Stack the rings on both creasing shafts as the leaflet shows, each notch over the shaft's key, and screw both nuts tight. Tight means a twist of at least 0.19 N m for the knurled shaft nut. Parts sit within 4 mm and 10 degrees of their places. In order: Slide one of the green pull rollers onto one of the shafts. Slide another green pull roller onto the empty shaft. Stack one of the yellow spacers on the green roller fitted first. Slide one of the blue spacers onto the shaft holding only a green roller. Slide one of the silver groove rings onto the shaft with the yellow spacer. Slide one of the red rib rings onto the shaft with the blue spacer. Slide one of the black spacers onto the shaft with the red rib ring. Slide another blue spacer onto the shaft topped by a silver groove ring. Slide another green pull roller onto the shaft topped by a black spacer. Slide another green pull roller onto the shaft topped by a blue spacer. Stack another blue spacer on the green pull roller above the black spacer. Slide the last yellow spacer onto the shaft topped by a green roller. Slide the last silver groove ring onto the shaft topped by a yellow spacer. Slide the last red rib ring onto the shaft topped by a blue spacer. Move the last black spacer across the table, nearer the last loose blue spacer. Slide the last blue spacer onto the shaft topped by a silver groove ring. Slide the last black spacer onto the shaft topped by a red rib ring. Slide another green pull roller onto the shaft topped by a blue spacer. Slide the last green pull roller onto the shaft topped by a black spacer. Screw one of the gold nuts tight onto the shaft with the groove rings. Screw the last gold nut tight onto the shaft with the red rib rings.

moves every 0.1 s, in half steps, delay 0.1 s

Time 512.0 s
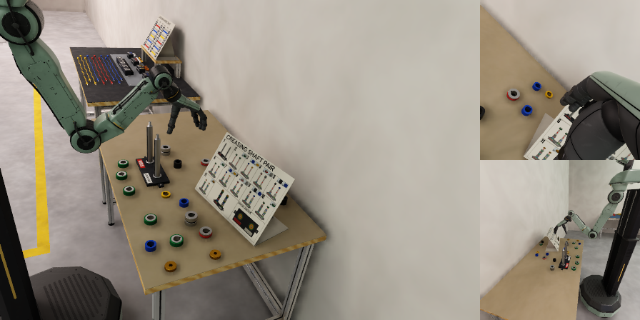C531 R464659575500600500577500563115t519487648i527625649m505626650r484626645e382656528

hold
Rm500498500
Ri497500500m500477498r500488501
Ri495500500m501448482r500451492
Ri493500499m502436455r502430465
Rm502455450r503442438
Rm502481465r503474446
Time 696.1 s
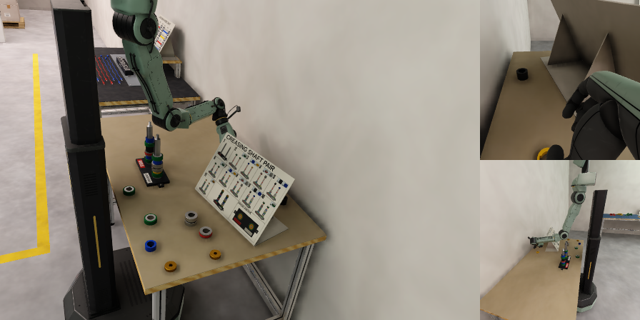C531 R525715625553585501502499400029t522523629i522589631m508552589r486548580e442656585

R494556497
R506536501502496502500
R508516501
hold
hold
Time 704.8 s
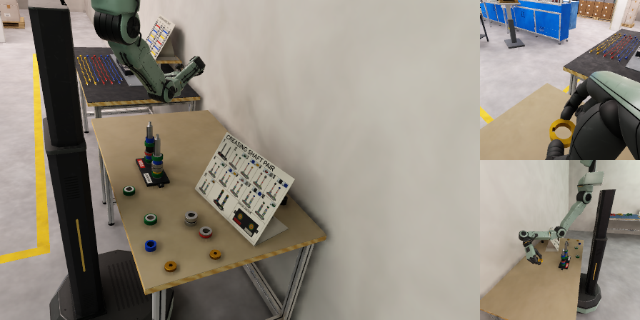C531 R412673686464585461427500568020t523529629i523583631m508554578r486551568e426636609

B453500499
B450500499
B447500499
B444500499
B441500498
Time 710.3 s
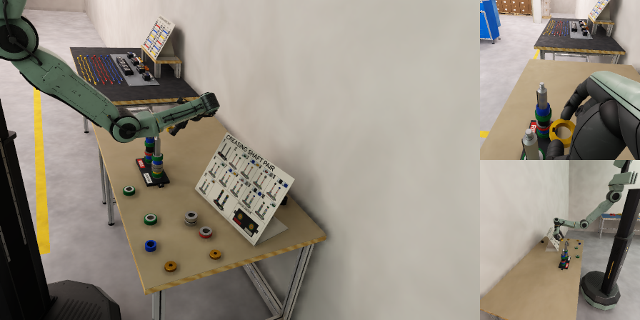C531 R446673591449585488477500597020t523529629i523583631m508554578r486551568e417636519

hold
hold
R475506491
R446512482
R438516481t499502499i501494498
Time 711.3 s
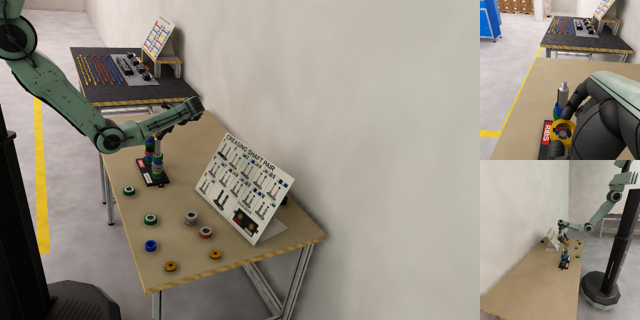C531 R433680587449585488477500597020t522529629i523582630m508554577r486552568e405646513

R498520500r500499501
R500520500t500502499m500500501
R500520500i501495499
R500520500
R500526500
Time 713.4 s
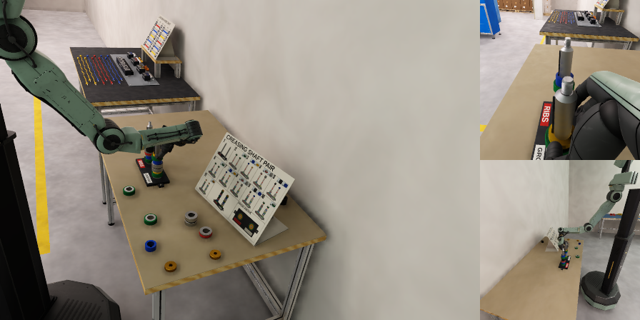C531 R433701587449585489477499597026t524522639i523581640m508553579r486551569e406645513

Rt499473505i498538503m500500509r500498508
Rt498484499r500500506
Ri500503500
hold
Rt500501500i500498501r500500501
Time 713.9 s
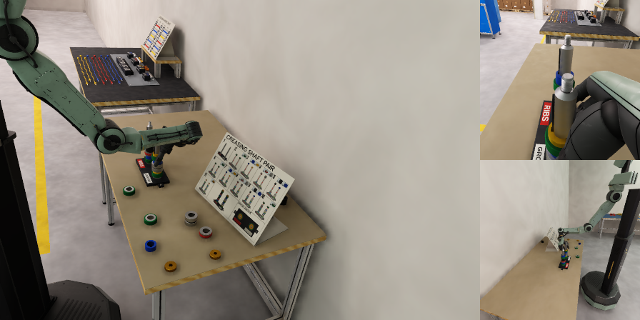C531 R432704587449585488477500597081t519488648i520625648m508553589r486549579e405646513

R514494501t500508501i500490501
R535484508500502500500t500511501i500487501
R550480499500516500500t500512500i500487500
R552484483500536500500t500511500i500490500
R541490470500550500500t500511500
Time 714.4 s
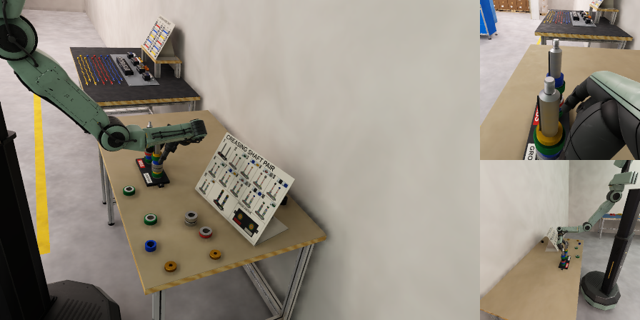C531 R441701587448585493486500599061t520501648i520609650m508553590r486549580e408645511

R528496463500558498500t500507500i500494500
R518502458500560498500t500506500i500495500
R515504457500560500500i500495500m500500499r500500499
R514506459500560500500t500508500i500491500m500500497r500500497
R512508459500560500500t500501500i500498500m499500500r500499500
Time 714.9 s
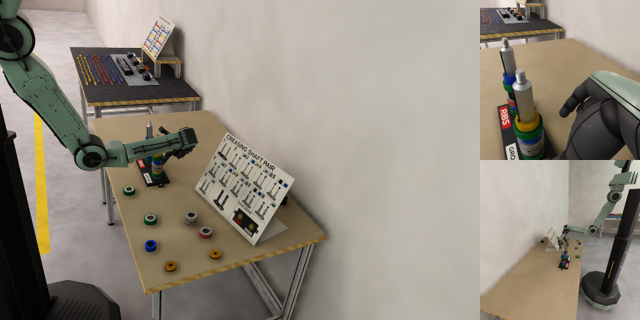C531 R448700578452585521541500591046t520511648i520600650m508553589r486549579e389658494

R511506457498560500500i500502500m500500501r500500501
R508506459498560498500t500497500
R510508459500560498500m500500501
R508508459500560498500
R508506459498560498500
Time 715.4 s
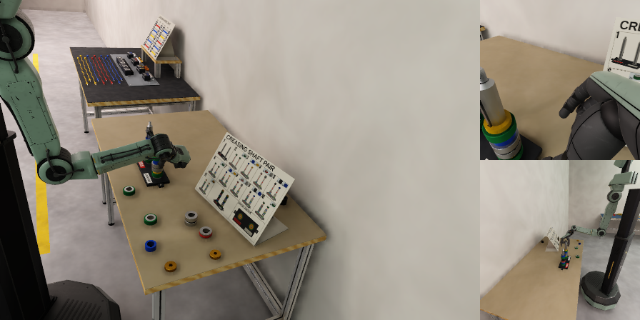C531 R452702567471585544584500554045t520512648i520600650m508553590r486549580e367662482

R508508461498558500500
R508508463498554500500
R508506463496552498500
R510506461496550498500
R512508461496550500500
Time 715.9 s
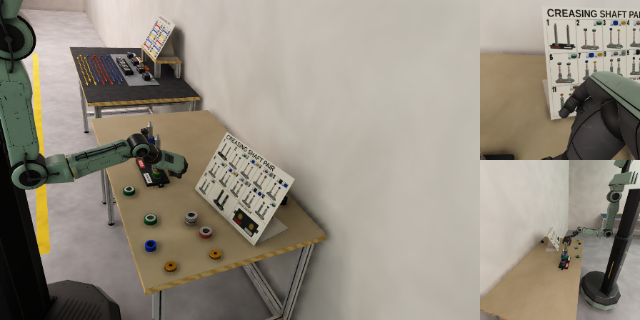C531 R456703556497586551600501504045t520512648i520600650m508553590r486549580e355662475

R512508459496552500500
R512508459496554500500
R512508459496556500500
R512506461498558500500
R510504463498558500500
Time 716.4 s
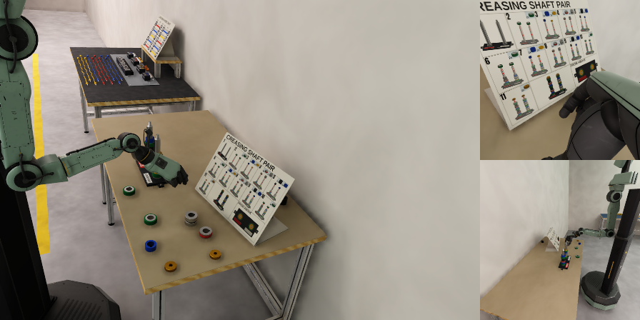C531 R461705544522587544589501455045t520512648i520600650m508553590r486549580e355662473

R510504465498560500500
R510506467498562500500
R511506469498562498500
R511506469498560498500
R511506471498560500500
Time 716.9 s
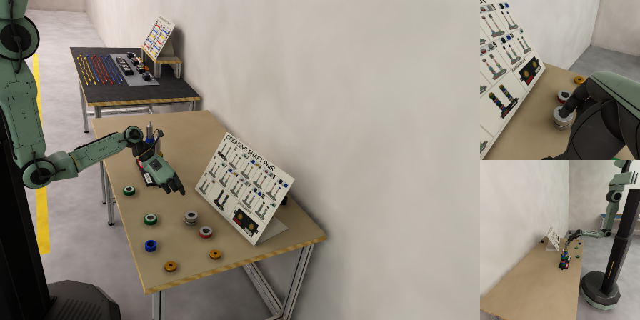C531 R464706534544586526550500413045t520512648i520600650m508553590r486549580e363663482

R511508471498562500500
R515510471498562500500
R517514472498562500500
R519516474498556500500
R521520476498548500500
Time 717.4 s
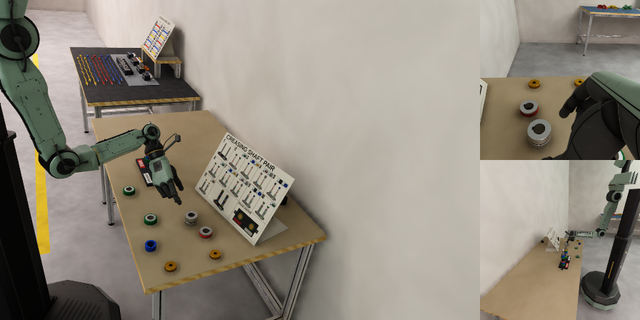C531 R469709524552585497495500400045t520512648i520600650m508553590r486549580e378660497

R520524480500536500500
R518524486500522500500
R511516493500510502500
R504506496
R500500498500500500500
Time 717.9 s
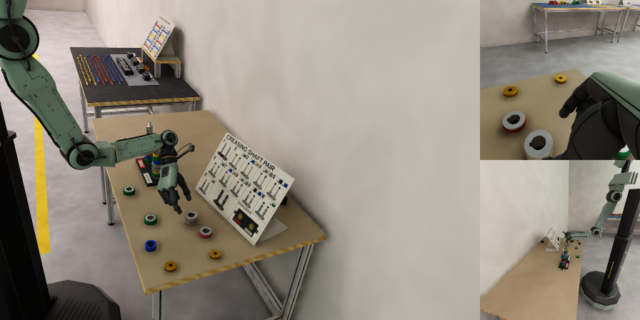C531 R473715520550585485471500404045t520512648i520600650m508553590r486549580e387657502

hold
R500500500t500502500i500499500
R508512499t500505500i500495500
R516528498t500506500
R523540494t500505500i500495500
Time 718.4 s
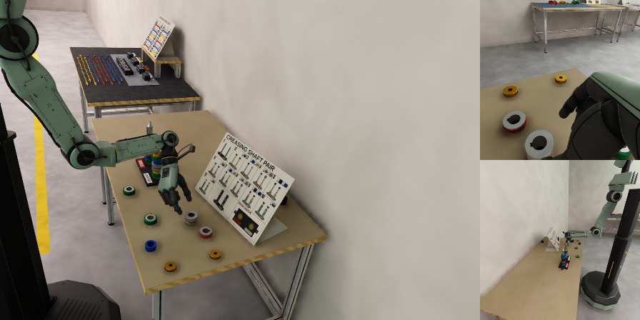C531 R474717520550585485471500404041t520515648i520597650m508553590r486549580e388656503

R527546495t500504500i500495500
R523540494t500504500
R517528496i500495500
R508514497t500503500i500496500
Rt500503500i500496500
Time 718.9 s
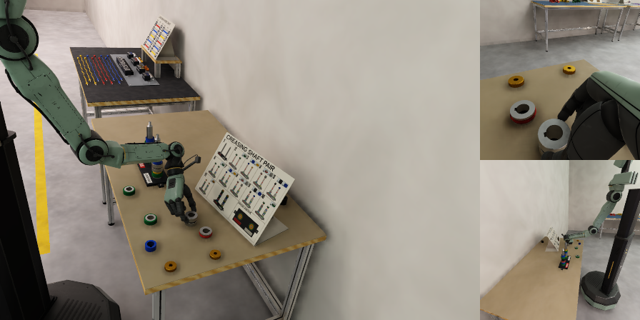C531 R480727518550585485471500404031t520521648i520590650m508553590r486549580e394653506

Rt500504500i500496500
Rt500504500i500496500
Rt500501500i500499500
Rt501509498i501491498m500500498r500500498
Rt501518497i502482496m500499496r500500496
Rt502522495i503478494
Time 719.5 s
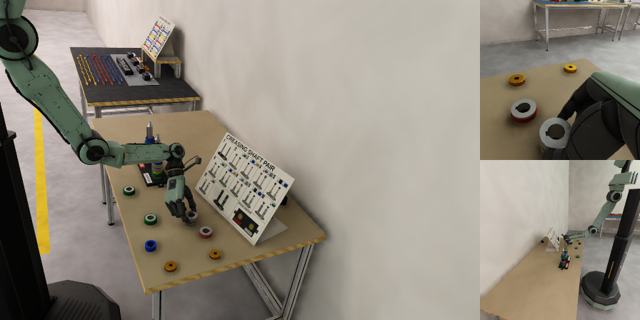C531 R480727518550585485471500404026t520525648i520587650m508552588r486549578e394654506

Ri502479495m500500496r500500496
R500482500500498500500t502523495i503477495m500500496r500500497
R500458502500496500500m500500496r500500497
R497442512500484500500m500500496r500501497
R488438521500466502500
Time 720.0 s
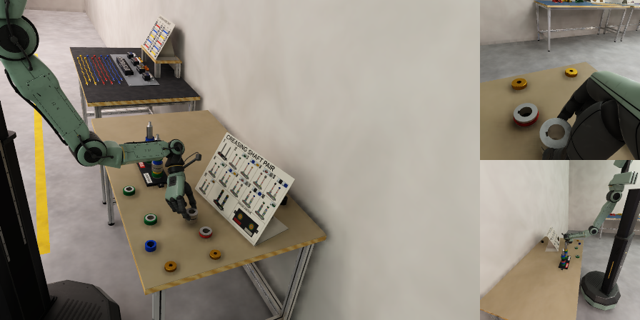C531 R480720519550586488477500403025t519525648i520586650m508552581r486549572e390656503

R483442528500452502500m500500496r500501497
R482454534500444502500
R482462538500440502500m500501497r500501497
R482466538500438502500
R482466540500438502500
